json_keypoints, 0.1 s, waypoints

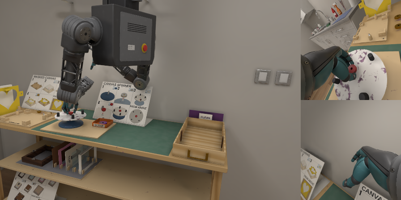R 522 -248 388, 52 6 -85, 50 -83 25, 49, tips 15 3 125, 14 90 125, 6 44 74, -10 40 66. L 440 20 100, 1 0 -100, -48 -88 0, 28, tips 15 -26 124, 24 -68 125, 7 -69 125, -10 -40 66. Base. Camera -767 862 533, 55 -81 -23, -82 -57 5
{"right": {"points": [459.8, -255.1, 490.3, 504.6, -219.9, 379.2, 539.1, -277.0, 396.4], "thumb": [14.6, 3.1, 124.7], "index": [14.5, 90.4, 125.4], "middle": [6.0, 43.6, 73.9], "ring": [-9.9, 40.2, 65.9]}, "left": {"points": [439.1, 19.4, 220.0, 428.2, -1.5, 99.9, 451.4, 40.5, 100.1], "thumb": [15.0, -25.8, 123.8], "index": [23.6, -68.5, 125.4], "middle": [6.5, -69.3, 124.6], "ring": [-9.9, -39.9, 65.9]}, "base": [0.0, 0.0, 0.000]}

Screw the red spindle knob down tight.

{"right": {"points": [460.5, -256.1, 490.9, 503.8, -219.5, 379.5, 539.2, -277.2, 396.2], "thumb": [14.6, 2.9, 124.7], "index": [14.6, 91.0, 125.4], "middle": [6.0, 43.6, 74.0], "ring": [-10.0, 41.1, 64.8]}, "left": {"points": [439.3, 19.3, 220.2, 425.1, -2.3, 100.1, 454.8, 41.0, 100.3], "thumb": [15.3, -21.2, 124.1], "index": [23.2, -71.8, 124.6], "middle": [6.5, -65.3, 125.6], "ring": [-9.9, -40.0, 66.7]}, "base": [0.0, 0.2, 0.000]}
